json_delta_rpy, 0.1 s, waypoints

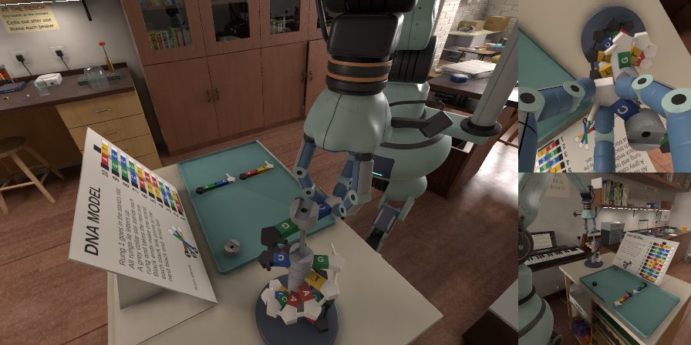R 517 158 282, 6 2 -100, 99 9 6, 18, tips 0 -17 146, 15 10 147, -14 8 146. Base. Camera 754 290 520, -51 -62 -60, -75 66 -5

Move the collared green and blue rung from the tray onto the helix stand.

{"arm": {"position": {"x": 0.0, "y": 0.0, "z": -5.0}, "rotation": {"roll": 0.3, "pitch": 0.3, "yaw": 0.2}, "grip": 0.02, "thumb": {"thumb_x": 0.0, "thumb_y": 11.2, "thumb_z": -4.9}, "index": {"index_x": -19.0, "index_y": -12.0, "index_z": -11.0}, "middle": {"middle_x": 14.6, "middle_y": -5.3, "middle_z": -7.0}}, "base": {"forward": 0.2, "left": -0.2, "turn_left": 0.0}}
